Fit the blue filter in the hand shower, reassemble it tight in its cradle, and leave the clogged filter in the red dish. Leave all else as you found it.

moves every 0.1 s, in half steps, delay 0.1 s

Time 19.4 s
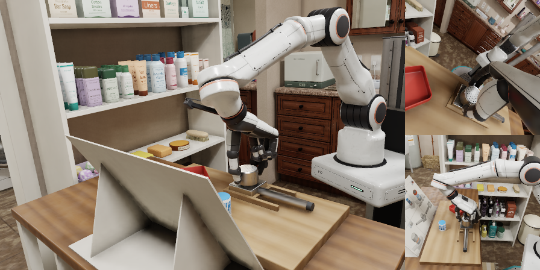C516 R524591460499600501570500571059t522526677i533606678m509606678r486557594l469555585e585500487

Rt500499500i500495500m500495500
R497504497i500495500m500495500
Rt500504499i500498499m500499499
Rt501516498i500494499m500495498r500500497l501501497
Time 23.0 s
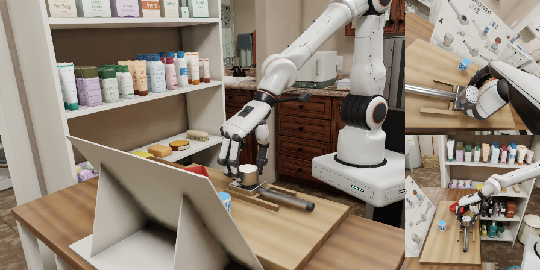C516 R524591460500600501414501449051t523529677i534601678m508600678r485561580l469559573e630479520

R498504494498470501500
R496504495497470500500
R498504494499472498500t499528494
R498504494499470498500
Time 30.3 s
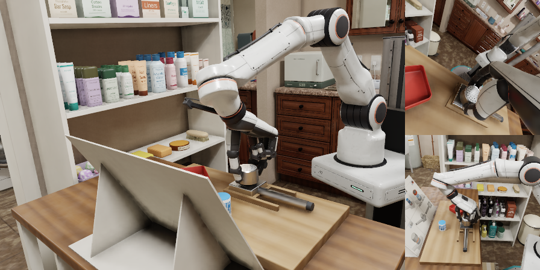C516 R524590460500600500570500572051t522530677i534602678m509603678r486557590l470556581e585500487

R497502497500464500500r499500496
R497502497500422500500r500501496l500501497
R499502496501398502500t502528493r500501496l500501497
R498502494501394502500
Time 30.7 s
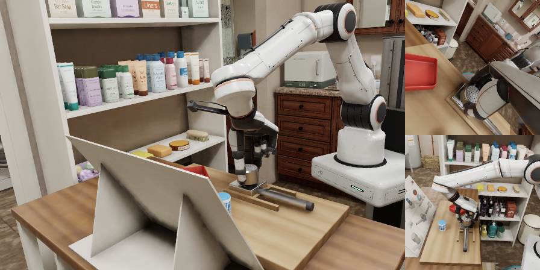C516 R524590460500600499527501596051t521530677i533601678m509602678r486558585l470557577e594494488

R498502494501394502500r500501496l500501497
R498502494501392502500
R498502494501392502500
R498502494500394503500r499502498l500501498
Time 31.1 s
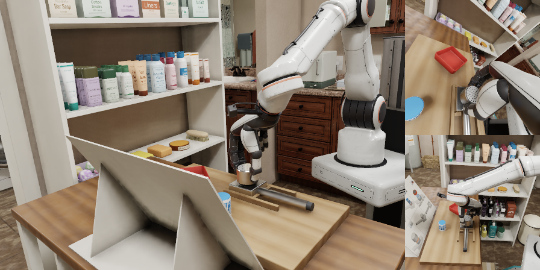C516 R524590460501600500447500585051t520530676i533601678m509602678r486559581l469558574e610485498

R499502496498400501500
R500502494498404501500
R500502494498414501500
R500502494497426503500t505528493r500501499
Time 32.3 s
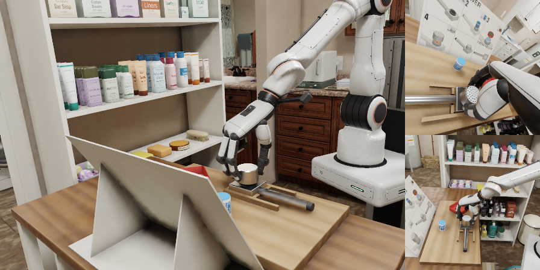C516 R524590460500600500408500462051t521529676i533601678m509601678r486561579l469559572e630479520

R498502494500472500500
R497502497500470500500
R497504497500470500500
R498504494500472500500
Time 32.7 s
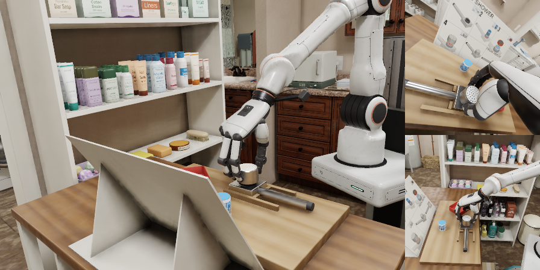C516 R524590460500600501419501441051t523529677i533600678m509601678r486561579l469559572e629479520

R499504496499472498500
R499504496499470498500
R498504494499470498500
R499504496499466498500
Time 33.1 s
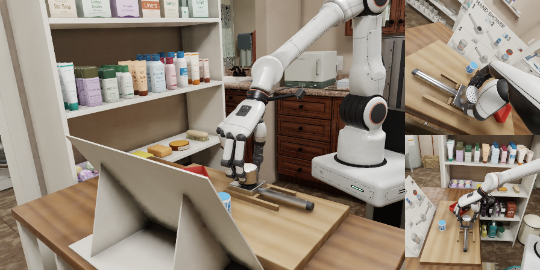C516 R524590460500600501434500425051t523529676i533600678m509601678r486561579l469559572e626479518

R499504496499456498500
R499504496499446498500
R499504496499440498500
R498504494500432497500
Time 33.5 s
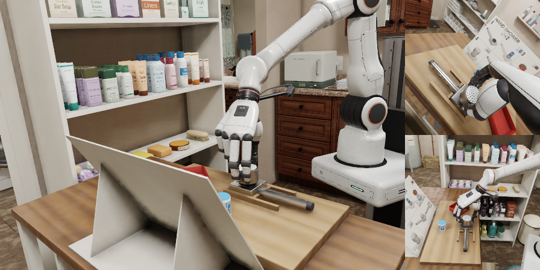C516 R524590460499600500463500407051t523529676i533601678m509601678r486561579l469559572e620480517

R498504494500420497500
R497504497500408497500
R497506497502400496500
R497506497502396496500t500529493
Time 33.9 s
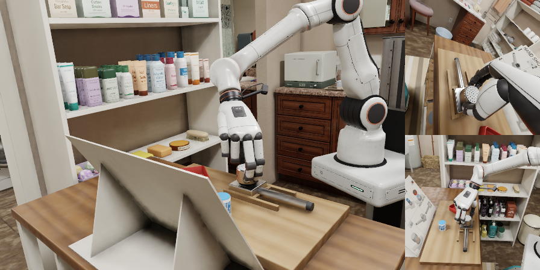C516 R524590460498600500526500403051t524529676i534601678m509601678r486561579l469559572e604484513

R497506497503394495500
R496506495505410496500t499518497i499491498m500493498
R496504495505454496500t500503500i500498500m500499500
R496504495505488496500t500499500i500501500m500501500
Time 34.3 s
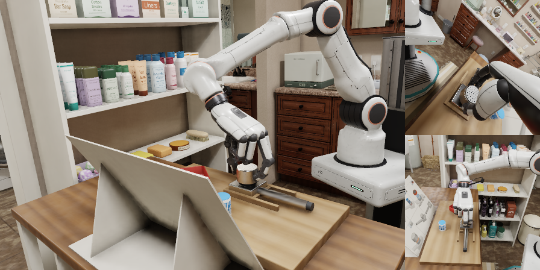C516 R524590460498600499583500444052t524529677i534602678m509602678r486561579l469559572e586493504

Rt500498500i500501500m500501500
Rt499498500i499501500m500502500
R499504498t499497500i499502500m500502500
Rt499494500i499508500m500507500r500498503l501498503
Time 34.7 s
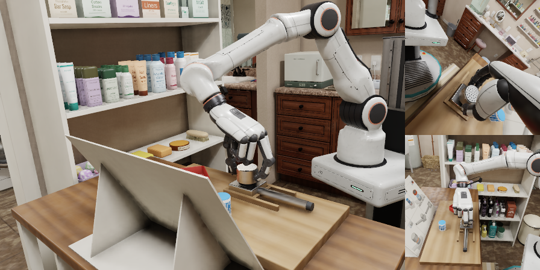C516 R524590460500600500583500444057t524526677i534604679m509604678r486561579l469559572e585494503

Rt498496500i500508499r500498505l500498505
Rt498498500i500505500r500496507l501497509
Rr500498508
R500504497t499501500i500499500r500500506l501500504
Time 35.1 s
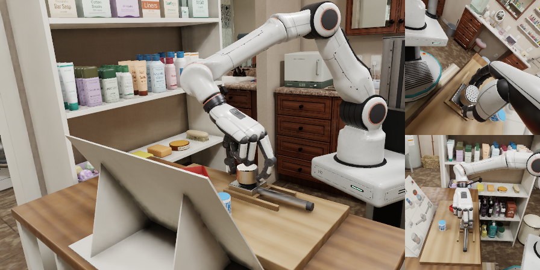C516 R524590460500600500583500444068t522522677i533612678m509610678r486557585l469556579e585494503

Rr500500506l501500502
Rr500500503l500500502
Rr500500503l500500502
R499502496500502500500r500500502l500500502
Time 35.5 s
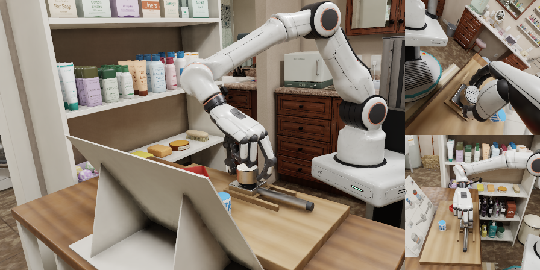C516 R524590460500600500583500444067t522523677i533610678m509610678r486557592l469556583e585494503

R500502497500536500500
R499502498500580500500l501499501
R499502498498602501500
R499500498498608501500
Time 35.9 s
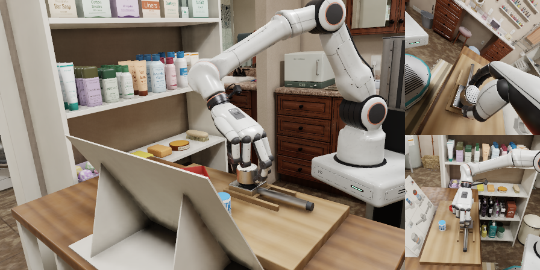C516 R524590460501600501546501411067t522523677i533610678m509610678r486557594l470555584e594488509

R500500500497600503500
R499502498498596504500
R499502498498586504500
R499500498498568504500
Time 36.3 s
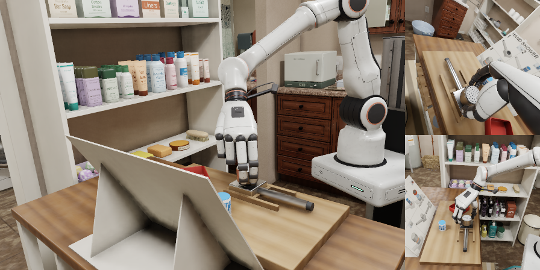C516 R524590460502600501476501403067t522523677i533610678m509610678r486557594l470555584e614481515

R499500498498558504500
R500502497501556504500
R500502497501548504500
R500502497500536503500
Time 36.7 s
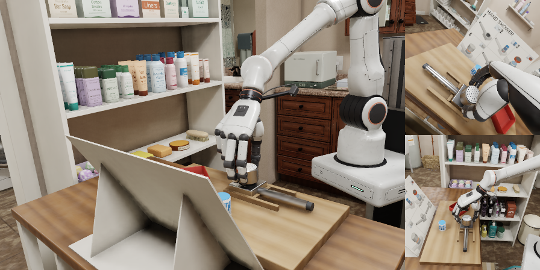C516 R524590460501600500438501422067t522523677i533610678m509610678r486557594l470555584e625479518

R500502497500532503500
R499502496501530502500
R500502494501530502500
R499502496501530502500
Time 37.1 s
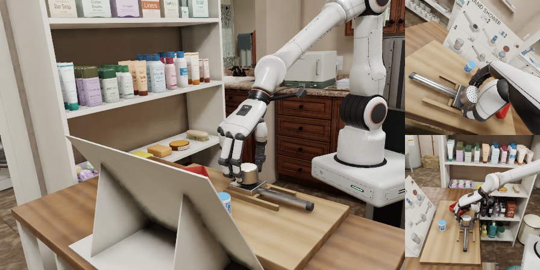C516 R524590460501600500423500437067t522523677i533610678m509610678r486557594l470555584e628479519

R499502496501530502500
R500502494500530500500
R500502494500528500500
R500504494503528500500
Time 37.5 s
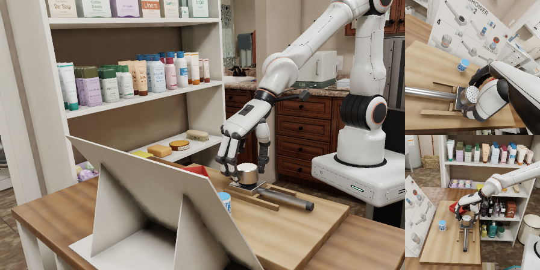C516 R524590460500600499410500456067t522523677i533610678m509610678r486557594l470555584e631479520

R500504494503530500500
R500504494502530499500
R500504494502530499500
R499504496503530500500
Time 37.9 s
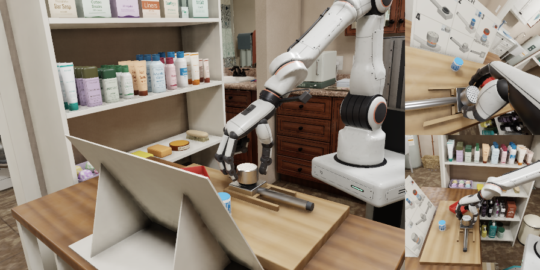C516 R525590460501600499402501481067t522523677i533610678m509610678r486557594l470555584e630479520

R499504496503540500500
R499504496500554500500
R499504496500562500500
R497504497502572499500
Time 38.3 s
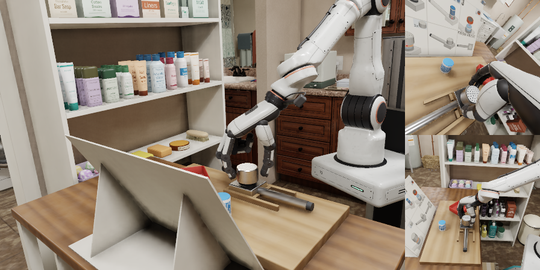C516 R524589460500600498402500520067t522523677i533610678m509610678r486557594l470555584e626479516

R497506497503586497500
R497506497503594497500
R499506496503600497500
R499506496502604496500
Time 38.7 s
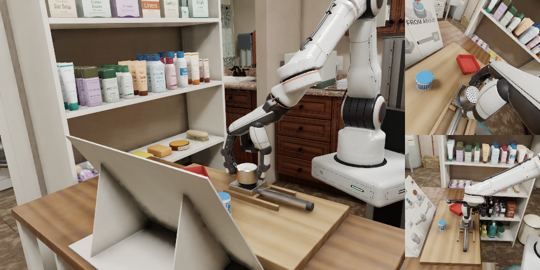C516 R524589460499600498431500572067t522523677i533610678m509610678r486557594l470555584e617481506

R499508496502606496500
R499508498502606496500
R500506497500604494500
R500506497499604496500
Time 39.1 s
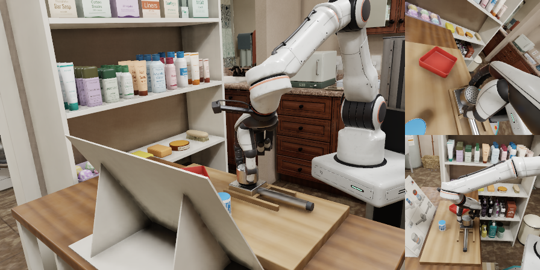C516 R524589460498600500505500600067t522523677i533610678m509610678r486557594l470555584e601490491

R499506496499604496500
R499506496499588496500t500505500i500496500m500495500
R497506497499548496500i500495500
R500506497497512497500t500505500i500495500m500495500
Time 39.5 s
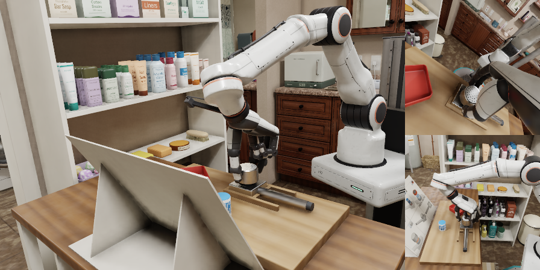C516 R524590460499600501568500573062t522525677i533609678m509608678r486557594l470555584e586499487

Rt500504500i500495500m500495500
R499504496t500499500i500495500m500495500
Ri500495500m500495500
Rt500503499i500499499m500498499
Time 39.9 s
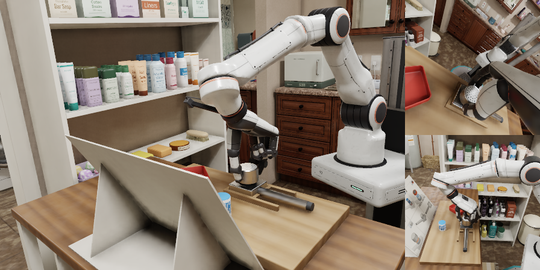C516 R525590460500600500569500572055t522527677i533603678m509603678r486557594l470555584e585499487

Rt500514498i500495499m500494498r500500497l500501498
Rt501525495i499490498m500490496r500500496l501500496
Rt502528494i499487498m499487496r500500496l501501496
Rr500500496l501501496
R497502497t502527494i498486497m499486496r500500496l501501496
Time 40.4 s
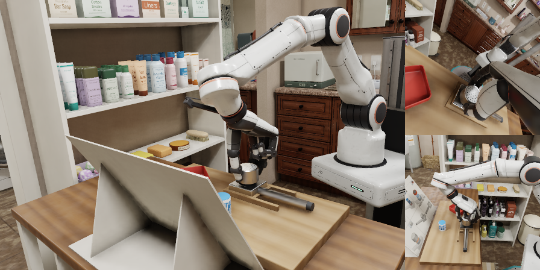C516 R525590460500600500569500572051t522530676i534602678m509601678r486557590l470556581e585499487

Rm500486496r500500496
Rr500501496l500501497
Ri499486497r500501496l500501497
hold
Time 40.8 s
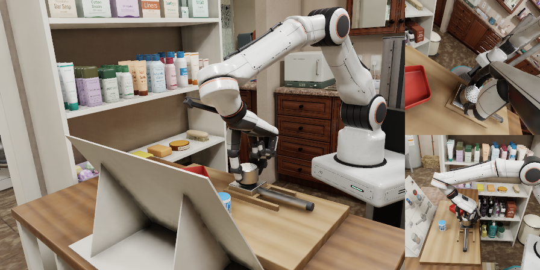C516 R525590460500600500569500572051t522529676i533601678m508601678r486557585l470557577e585500487

R496502495500498500500r499501496l500501497
R496502495500464500500
R496502495500420500500
R496502495501398502500r500502499l500501499
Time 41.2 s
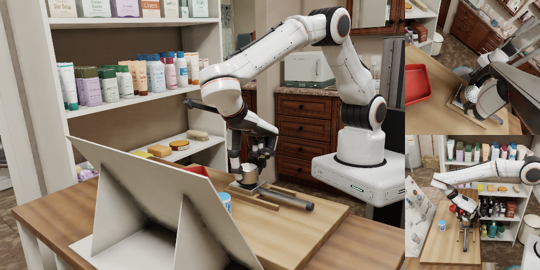C516 R525590460500600499554500584050t522530676i534601678m509601678r486558581l469559573e590497487

R496502495501392502500
R496500495501392502500
R496500493501394502500r499502499
R496502493501394502500
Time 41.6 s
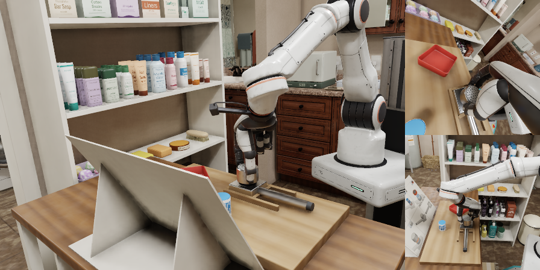C516 R524590460501600500486501599050t521530676i534601678m509601678r486560580l469560572e602489492

R498502494500394503500
R498502494498398501500
R499502493498404501500
R499502493497414503500
